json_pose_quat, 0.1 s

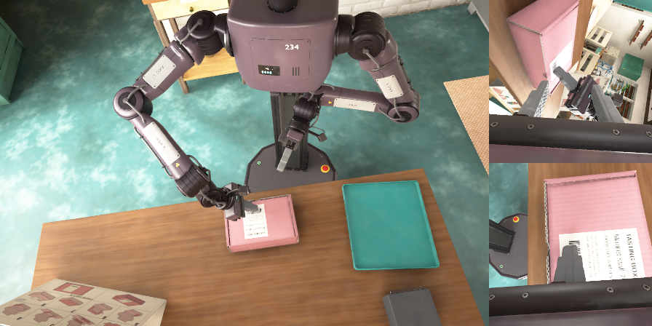R 448 -66 86, -15 56 -81, 96 27 1, 0. L 324 14 163, 88 -30 -36, 40 11 91, 60. Base. Camera 854 113 1207, -45 -19 -88, -16 98 -12
{"right": {"position": [0.448, -0.066, 0.086], "rotation": [0.242, -0.574, -0.760, -0.186], "gripper": 0.000}, "left": {"position": [0.324, 0.014, 0.163], "rotation": [0.497, 0.608, 0.556, 0.273], "gripper": 0.060}, "base": [0.000, 0.000, 0.000]}

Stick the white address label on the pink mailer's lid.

{"right": {"position": [0.449, -0.069, 0.099], "rotation": [0.242, -0.576, -0.760, -0.180], "gripper": 0.040}, "left": {"position": [0.326, 0.015, 0.162], "rotation": [0.497, 0.608, 0.556, 0.272]}}
